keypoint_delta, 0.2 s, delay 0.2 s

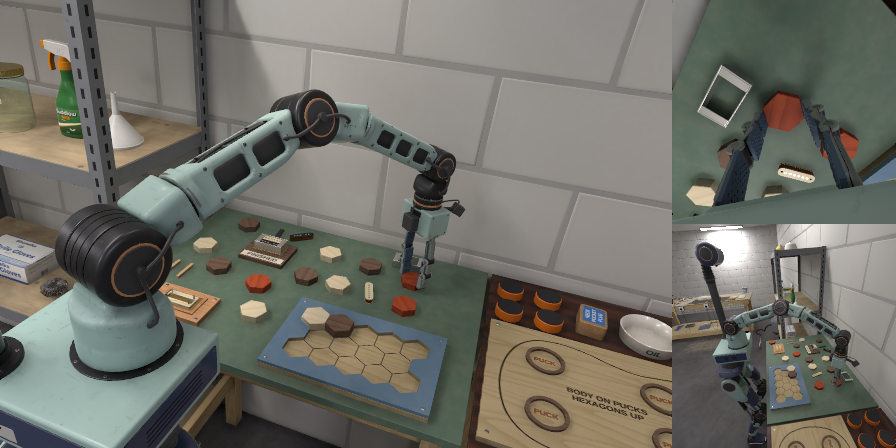R 239 635 978, 0 100 0, 52 0 -86, 51. Base. Camera 657, 4 47 88, 100 -8 0

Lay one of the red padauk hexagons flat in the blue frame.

R499485494504500493494500507 B500500500
